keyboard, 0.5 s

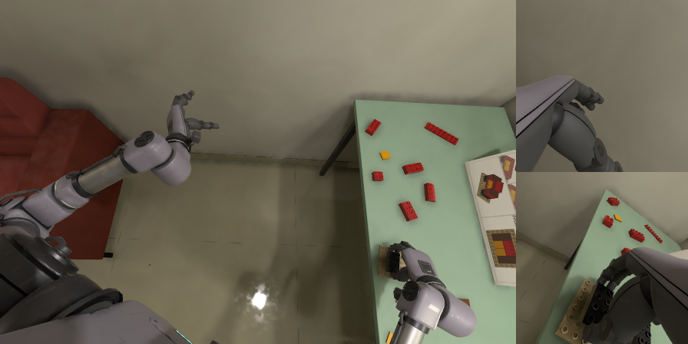R 421 789 7, -2 100 -1, 25 1 97, 57, tips 14 11 124, 24 83 125, 5 84 125, -12 43 56, -28 40 50. L -163 585 419, 51 56 66, 65 25 -72, 96, tips 15 12 123, 26 -106 124, 5 -106 125, -16 -106 122, -40 -102 103. Base. Camera 832, 0 93 36, 100 0 0

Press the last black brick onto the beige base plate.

R> d1 f8 w1 x15
